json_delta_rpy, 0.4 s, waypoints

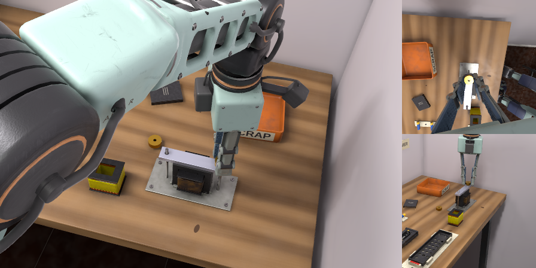R 545 -174 103, 0 0 -100, -87 -49 0, 23. Camera 117 -292 727, 57 21 -79, 41 -91 6

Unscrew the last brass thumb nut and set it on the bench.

{"arm": {"position": {"x": 0.1, "y": 0.9, "z": -0.1}, "rotation": {"roll": 0.0, "pitch": 0.0, "yaw": -0.6}, "grip": 0.27}}
